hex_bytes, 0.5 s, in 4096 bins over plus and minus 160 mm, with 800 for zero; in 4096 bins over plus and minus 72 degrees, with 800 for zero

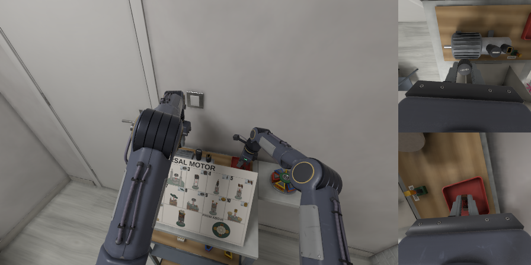R 215 701 580, -24 97 10, 44 1 90, 14. L -94 541 572, 0 100 0, 94 0 -34, 30. Base. Camera 747, 0 64 77, 100 0 0

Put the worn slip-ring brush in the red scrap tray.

8277FD8B77FA8037FEBED7FF8017FC800800800FF3800800800
